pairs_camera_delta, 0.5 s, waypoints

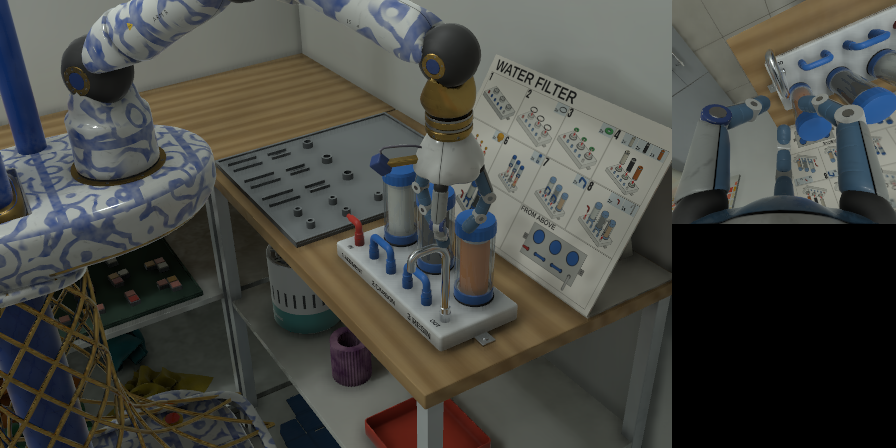R 154 3 1104, 8 81 59, 36 -57 74, 37, tips 0 -27 147, 23 14 146, -23 13 146. Base. Camera 782, -6 -85 -52

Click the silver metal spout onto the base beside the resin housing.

position x=-1 y=-12 z=-8 rotation rx=+0.1 ry=-0.1 rz=+0.1 grip=+1 thumb thumb_x=+0 thumb_y=+0 thumb_z=+0 index index_x=+0 index_y=+0 index_z=+0 middle middle_x=+0 middle_y=+0 middle_z=+0
